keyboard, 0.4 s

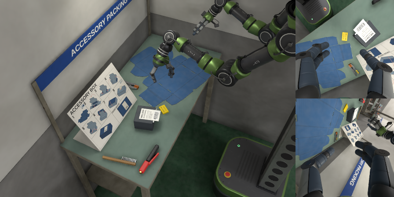R 239 1142 1500, -68 46 -56, 4 -75 -66, 51, tips 0 -35 145, 12 34 147, -12 34 147. L 23 1165 1140, 6 99 -15, -90 -1 -43, 77, tips 0 48 146, 12 -46 147, -12 -46 147. Base. Camera 2259, -4 76 65, 100 5 0

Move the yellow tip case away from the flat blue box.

R> a4 f1 s1 L> a4 f2 s1 B 2 3 0.1
